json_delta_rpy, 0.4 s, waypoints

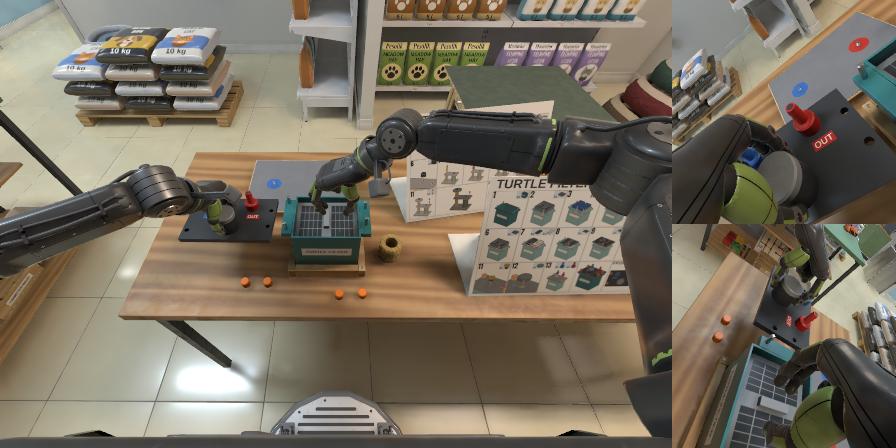R 500 3 211, 1 0 -100, 22 98 0, 35, tips 15 22 125, 23 72 125, 6 72 125, -10 41 66, -21 39 60. L 507 253 168, 0 -1 -100, -100 1 0, 43, tips 15 -15 124, 24 -73 126, 5 -73 126, -10 -42 56, -22 -42 51. Base. Head 0 52. Camera 100 2 677, 61 0 -79, 0 -100 0

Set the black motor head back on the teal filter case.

{"right": {"position": {"x": -42.5, "y": -27.3, "z": -0.4}, "rotation": {"roll": -0.2, "pitch": 0.4, "yaw": -17.6}, "thumb": {"thumb_x": 0.2, "thumb_y": -0.1, "thumb_z": 0.0}, "index": {"index_x": 0.0, "index_y": 0.1, "index_z": 0.0}, "middle": {"middle_x": 0.0, "middle_y": 0.1, "middle_z": 0.0}, "ring": {"ring_x": 0.0, "ring_y": 0.1, "ring_z": -0.4}, "little": {"little_x": -0.3, "little_y": 0.5, "little_z": -0.5}}, "left": {"position": {"x": -0.4, "y": -40.6, "z": 66.7}, "rotation": {"roll": 0.0, "pitch": -0.1, "yaw": -0.1}, "grip": 0.29, "thumb": {"thumb_x": 1.6, "thumb_y": -21.9, "thumb_z": -4.0}, "index": {"index_x": -1.0, "index_y": 12.1, "index_z": -3.3}, "middle": {"middle_x": 0.8, "middle_y": 11.3, "middle_z": -4.5}, "ring": {"ring_x": -0.5, "ring_y": 0.5, "ring_z": 0.6}, "little": {"little_x": 0.3, "little_y": -0.1, "little_z": -0.2}}, "base": {"forward": 0.1, "left": 0.0, "turn_left": 0.0}}
